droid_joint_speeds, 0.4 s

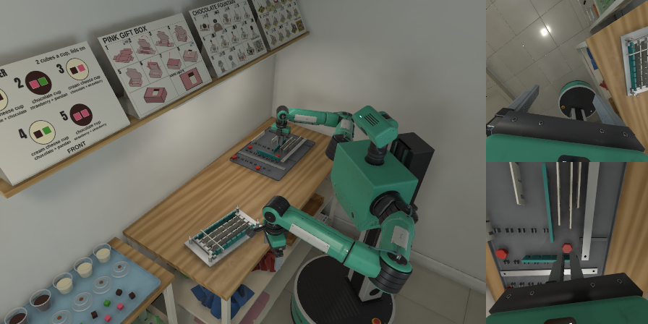R joints 106 127 -100 110 -98 96 -68, 203 -703 104, 0 1 -100, -79 62 1, 12. L joints 117 48 -100 96 -71 98 -132, 587 273 320, 0 0 -100, 0 -100 0, 110. Torso joints 565. Base. Camera 917 1061 1329, -21 -78 -59, -97 25 2

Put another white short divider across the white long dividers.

[-0.02, 0.12, 0.03, -0.46, -0.07, -0.07, -0.28, 0.89, 0.00, 0.00, 0.00, 0.00, 0.00, 0.00, 0.00, 0.00, 0.000, 0.000, 0.000, 0.000]
